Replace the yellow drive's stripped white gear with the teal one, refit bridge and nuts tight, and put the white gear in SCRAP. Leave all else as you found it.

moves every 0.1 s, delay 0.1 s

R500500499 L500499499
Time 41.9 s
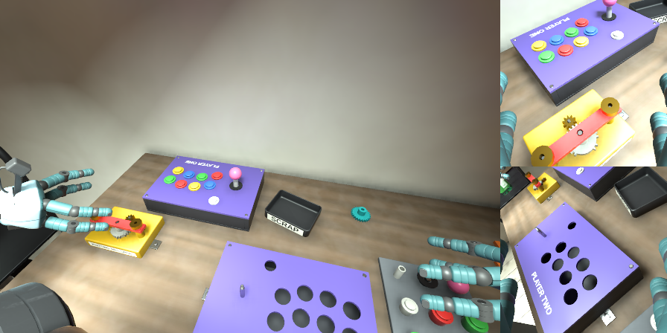C539 R565581291425546549566544561112t519434631i519566631m481566631r481434631e603605206 L420589334567545559562510422112t519566631i519434631m481434631r481566631e406608244 E528538

R500498499 L500498499
R500494499e500494500 L500493499e500494500
R500487499e500487500 L500487499e500487500
R500480499e500479499 L500479499e501479500
R500473499e500474500 L500473499e500474500
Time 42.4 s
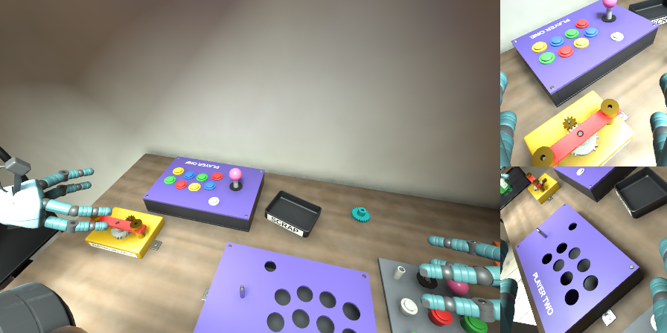C539 R565581291425546549566544561112t519434631i519566631m481566631r481434631e603604206 L420589334567545559562510422112t519566631i519434631m481434631r481566631e405607244 E528538

R500466499e502470502 L500466499e498470502
R500465499e502469503 L500465499e497469502
R500466499e501470502 L500467499e498470501
R500469499e501471501 L500469499e500471500
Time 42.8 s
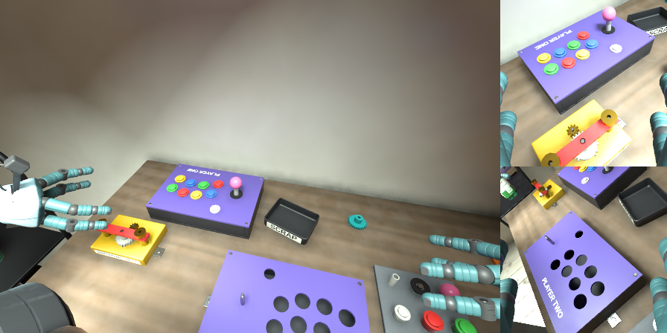C539 R565580291425546549566544561112t519434631i519566631m481566631r481434631e603603206 L420588334567545559562510422112t519566631i519434631m481434631r481566631e405606244 E528538

R500470499e500471500 L500470499e500471500
R500472499e500471499 L500471499e501471500
R500471499e500471499 L500471499e501471499
R500471499e500471499 L500471499e501471499
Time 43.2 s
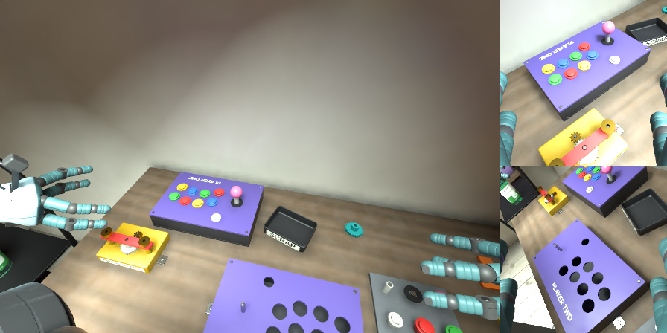C539 R565579291425546549566544561112t519434631i519566631m481566631r481434631e603603206 L420588334567545559562510422112t519566631i519434631m481434631r481566631e405606244 E528538

R500471499e500471500 L500471499e501471499
R500470499e500471500 L500470499e500471500
R500471499e500471500 L500471499e500471500
R500471498e500471500 L500471499e500471500
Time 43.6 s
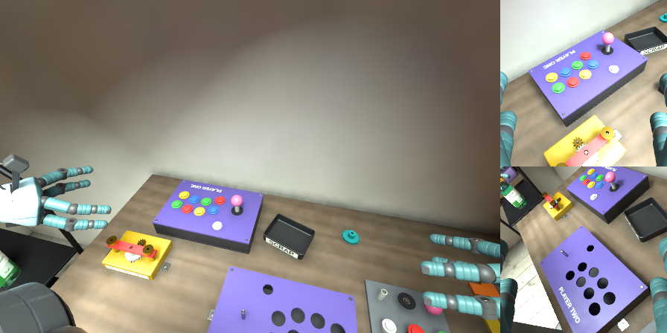C539 R565579291425546549566544561112t519434631i519566631m481566631r481434631e604603206 L420588334567545559562510422112t519566631i519434631m481434631r481566631e405606244 E528538

R500471498e500472500 L500471499e500471500
R500471498e500472500 L500471498e500472500
R500472499e500472500 L500472498e501472500
R500476499e498474498 L500476499e503473498
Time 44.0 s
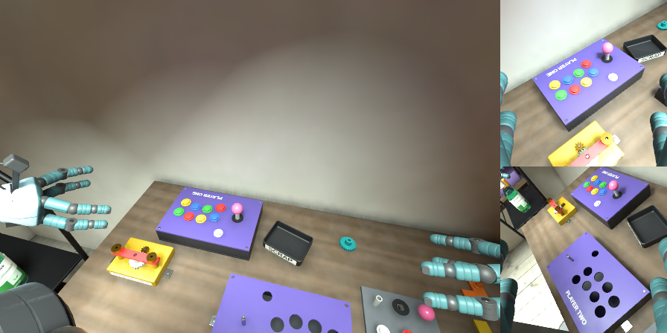C539 R565579291425546549566544561112t519434631i519566631m481566631r481434631e604603206 L420588334567545559562510422112t519566631i519434631m481434631r481566631e405606244 E528538

R500482499e498479497 L500482499e503478498
Le503486498
hold
hold
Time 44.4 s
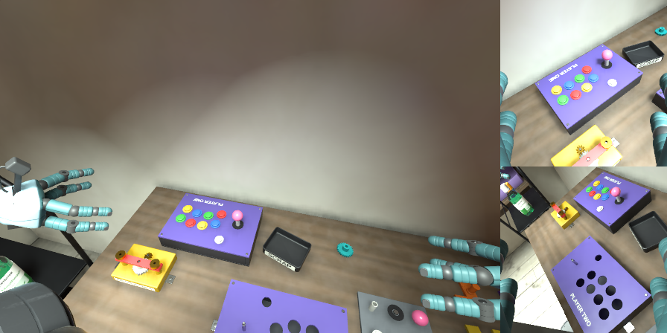C539 R565581291425546549566544561112t519434631i519566631m481566631r481434631e603605205 L420590334567545559562509422112t519566631i519434631m481434631r481566631e406608244 E528538

hold
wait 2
L502501500499500500500
L506507504497500499500e501503504
L514516510493499497500e504506509
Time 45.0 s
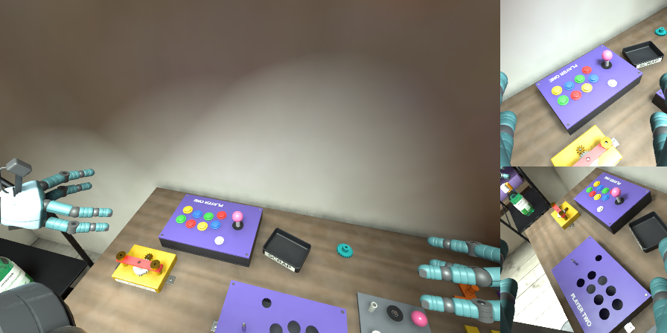C539 R565581291425546549566544561112t519434631i519566631m481566631r481434631e603605205 L420590335567545558562509422112t519566631i519434631m481434631r481566631e406608244 E528538

L523526517489499496500e507510514
L534535522485499495500e509512519
L546542526481499496500e512514523
L559547527478498497500e515516528
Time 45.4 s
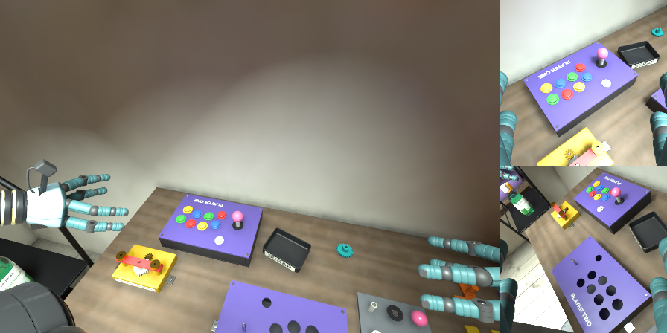C539 R565581291425546549566544561112t519434631i519566631m481566631r481434631e603605206 L427598340569549553562497422112t519566631i519434631m481434631r481566631e408612249 E528538

L572549527477498499500e519517532
L583549525477498501500e522517536
L593546521478499504500e524515539
L600541516480499507500e527513541
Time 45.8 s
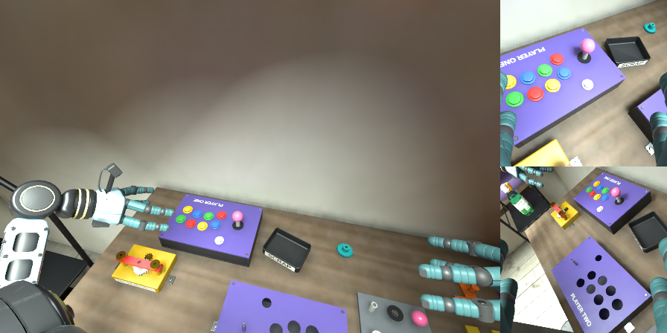C539 R565581291426546549566544561112t519434631i519566631m481566631r481434631e603605205 L450614348569560541563477426112t519566631i519434631m481434631r481566631e415617259 E528538

L605535509484498509500e528511542
L605527502489498511500e529508541
L603520496495497513500e529505540
L598512490500497513500e529502539
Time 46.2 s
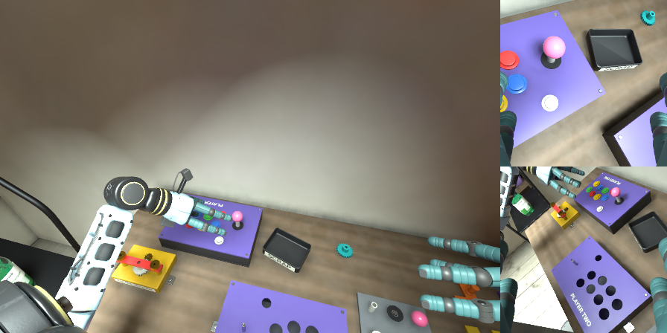C539 R565581291426546549566544561112t519434631i519566631m481566631r481434631e603605205 L481626351562573530567471432112t519566631i519434631m481434631r481566631e423620272 E528538

L591506485505497512500e528500536
L582501482509497510500e526498533
L572497479511497508500e524496530
L562494479513497506500e521495527
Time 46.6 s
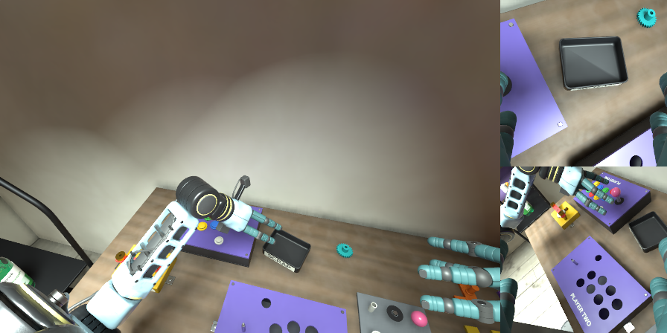C539 R565581291425546549566544561112t519434631i519566631m481566631r481434631e602605205 L509629347550579535573483434112t519566631i519434631m481434631r481566631e432619283 E528538

L552493479513498503500e517495523
L542493480513499501500e514495519
L533494483511500500500e510495515
L523495486509500500500e508496511
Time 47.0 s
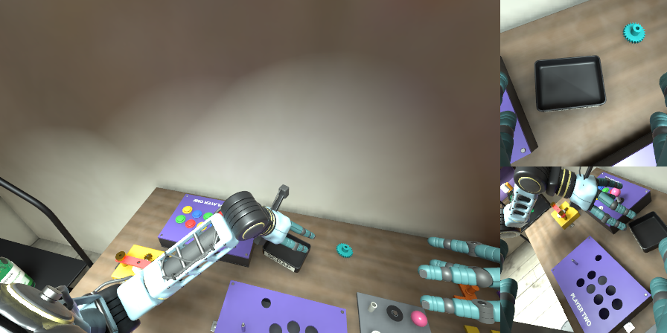C539 R565581291425546549566544561112t519434631i519566631m481566631r481434631e602605205 L525627341545576547575496434112t519566631i519434631m481434631r481566631e437618289 E528538

L514496491e505497507
Le503498504
hold
hold
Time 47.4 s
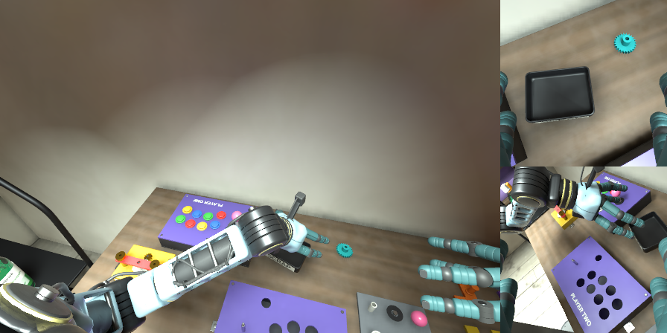C539 R565581291425545549566544561112t519434631i519566631m481566631r481434631e602605205 L530626339545573552575500434112t519566631i519434631m481434631r481566631e438617291 E528538

hold
hold
hold
L499499498
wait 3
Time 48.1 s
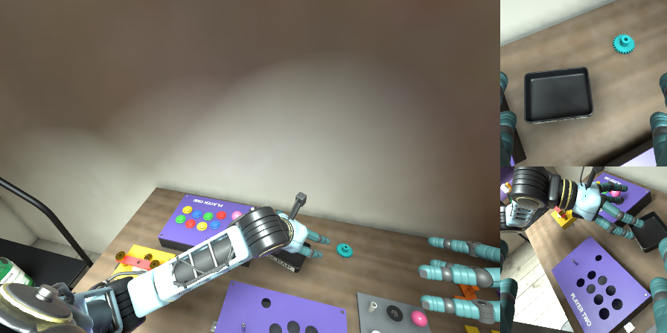C539 R565581291425545549566544561112t519434631i519566631m481566631r481434631e602605205 L530626338545573552575500434112t519566631i519434631m481434631r481566631e438617291 E528538

hold
B498503504
B494511515
B487522531
B480532545
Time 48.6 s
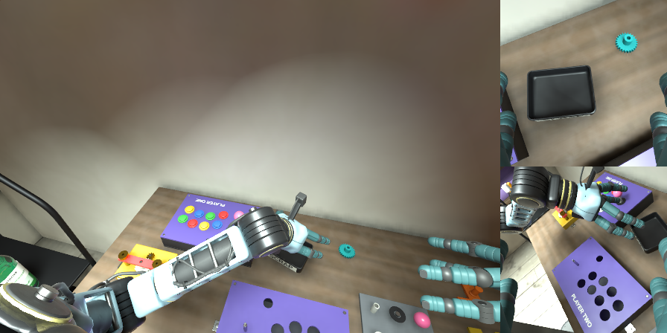C539 R564581291425545549566544561112t519434631i519566631m481566631r481434631e598605207 L529626339545573552575501434112t519566631i519434631m481434631r481566631e432617290 E528538

B474540557
B470545566
B468548571
B467549572
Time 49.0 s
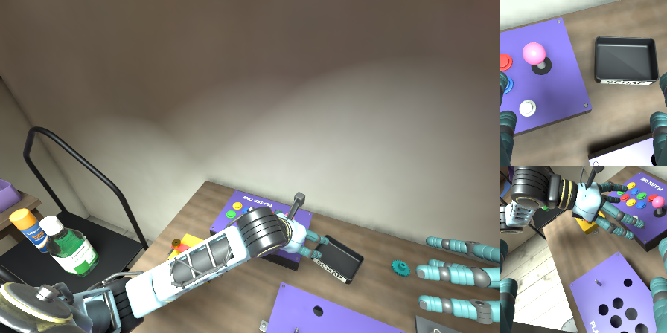C539 R564581290425546549566544561112t519434631i519566631m481566631r481434631e599605207 L530626338545573552575500434112t519566631i519434631m481434631r481566631e432617289 E528538

B468548571
B470545566
B475539556
B481531544
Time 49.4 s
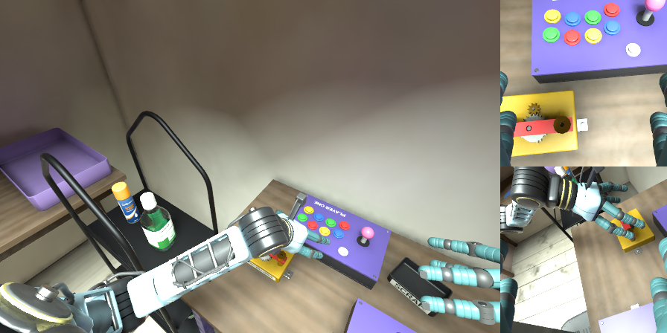C539 R565581290425546549566544561112t519434631i519566631m481566631r481434631e601605207 L530626338546573551575500434112t519566631i519434631m481434631r481566631e435617290 E528538

B487521531
B494510515
hold
hold
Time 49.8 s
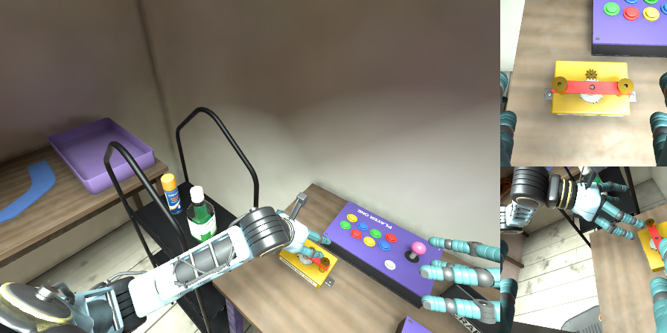C539 R566581291426546549566544561112t519434631i519566631m481566631r481434631e604605205 L531626338546572551575500434112t519566631i519434631m481434631r481566631e440617291 E528538

hold
hold
hold
R497499499
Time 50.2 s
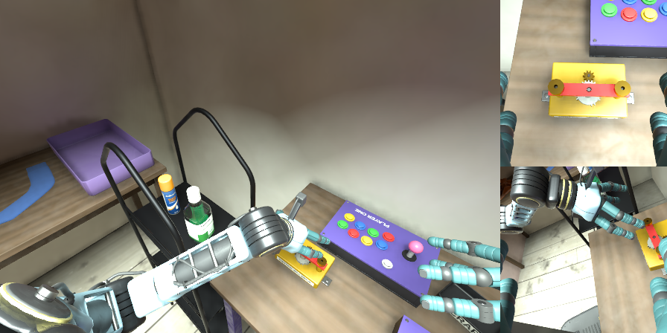C539 R565581291425545549566544561112t519434631i519566631m481566631r481434631e602605205 L530626338545573552575500434112t519566631i519434631m481434631r481566631e437617291 E528538

hold
hold
E496501
E476508
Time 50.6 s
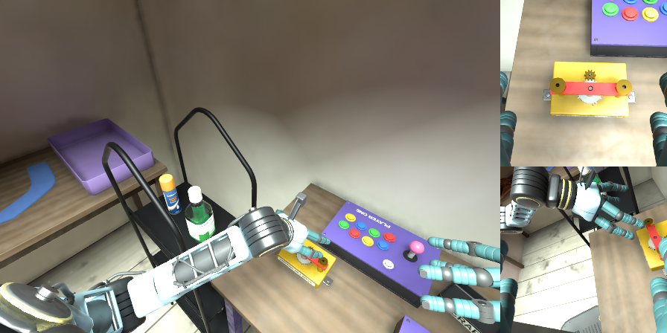C539 R565581291425545549566544561112t519434631i519566631m481566631r481434631e602605205 L530626339545573552575500434112t519566631i519434631m481434631r481566631e438617291 E528538

E445519
E413530
E394537
E393537
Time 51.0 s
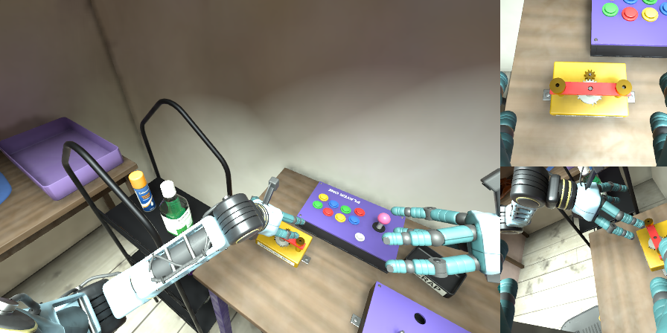C544 R548579305416546530550544575112t519434631i519566631m481566631r481434631e605603231 L503624343532573561589500454112t519566631i519434631m481434631r481566631e424615275 E514543

E412531
E445519
hold
hold
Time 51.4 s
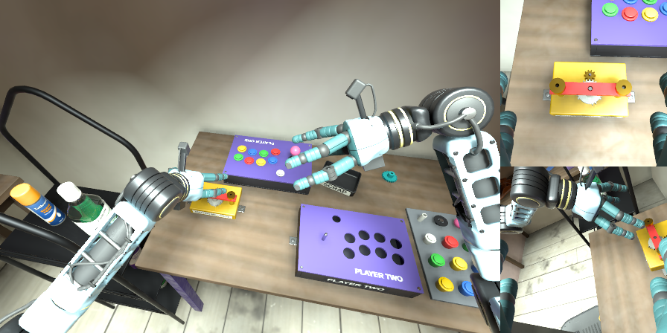C551 R518577319411545499521544587112t519434631i519566631m481566631r481434631e597600269 L462621339509573568599500487112t519566631i519434631m481434631r481566631e412613248 E494550

hold
hold
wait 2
L497504504495500501500t500493500i500507500m500507500r500493500
L494508510490500501500t500488500i500512500m500512500r500488500
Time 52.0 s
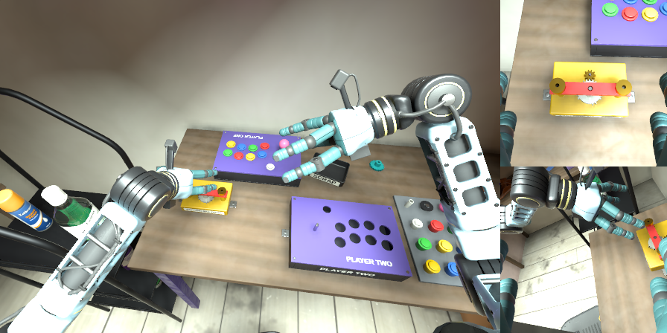C551 R516576319411545497519544588112t519434631i519566631m481566631r481434631e596600271 L460621338507573568599500489112t519566631i519434631m481434631r481566631e412613247 E493550

L492511516485500502500t500489500i500512500m500512500r500488500
L491513519483500502500t500489500i500511500m500511500r500489500
L491514520481500502500t500489500i500511500m500511500r500489500
L491515520481500502500t500489500i500511500m500511500r500489500
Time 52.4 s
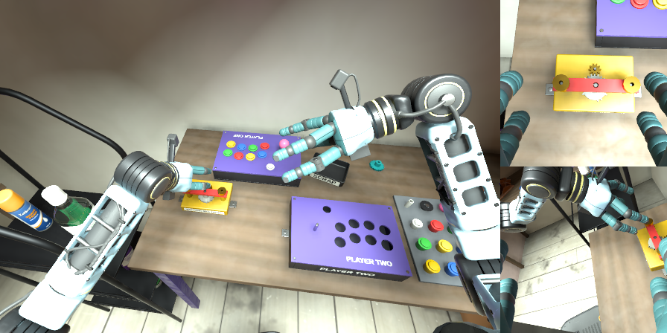C551 R516576319411546497519544588112t519434631i519566631m481566631r481434631e596600271 L458625343506582556599501489086t519551631i519448631m481448631r481552631e415610256 E493550

L491515519480500502500t500489500i500511500m500511500r500489500
L491515519480500502500t500491500i500511500m500511500r500489500
L491516519480500502500t500490499i500515499m500515499r500485499
L491516519480500502500t500497500i500503500m500503500r500497500
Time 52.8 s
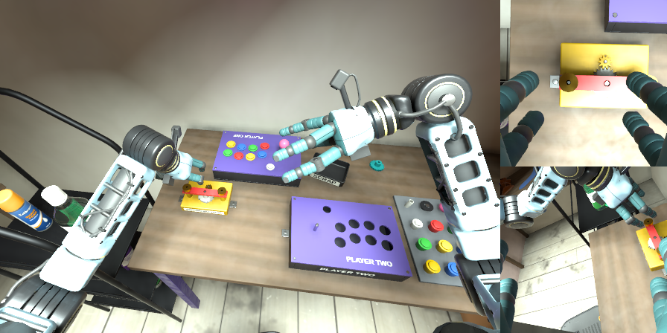C551 R516576319411546497519544588112t519434631i519566631m481566631r481434631e596600271 L455631349504593537599501489060t519538631i519461631m481461631r481539631e420605266 E493550

L492517518481500501500t500489498i500516497m500516497r500484497
L492518516481500502500t500502500i500498500m500498500r500502500
L493520514482500502500
L494522511483500502500
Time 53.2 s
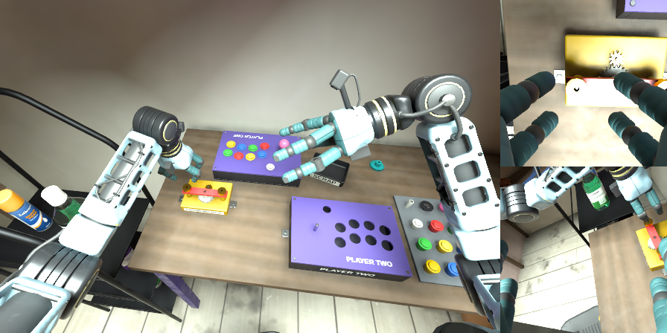C551 R516576319411546497519544588112t519434631i519566631m481566631r481434631e596600270 L453637355502599516599500489046t519532631i519470631m481470631r481530631e426598277 E493550

L496522507486500501500
L497521502490500501500
L498515500
hold
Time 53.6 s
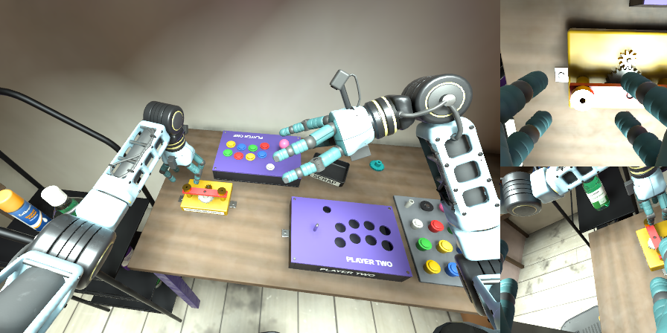C551 R516576319411545497519544588112t519434631i519566631m481566631r481434631e596600270 L451644357500600501599500489055t519536631i519465631m481465631r481535631e432592282 E493550

L499503499
hold
hold
hold
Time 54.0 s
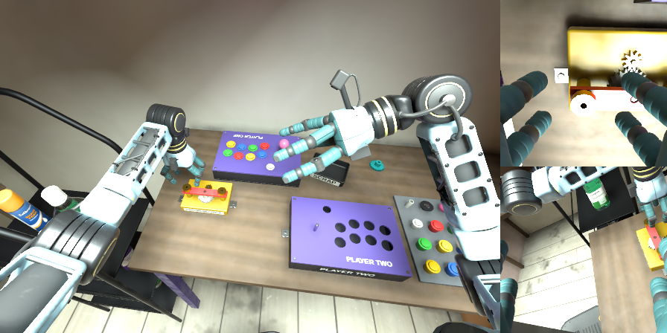C551 R516576319411545497519544588112t519434631i519566631m481566631r481434631e596600270 L451645357500600500599500489055t519536631i519465631m481465631r481535631e432592283 E493550

L503500497500522500500t500494500i500506500m500506500r500494500
L507501496500545500500t500496500
L509502494500564500500t500483497i500526494m500526494r500474494
L509503492500571500500t500495500i500505500m500505500r500495500
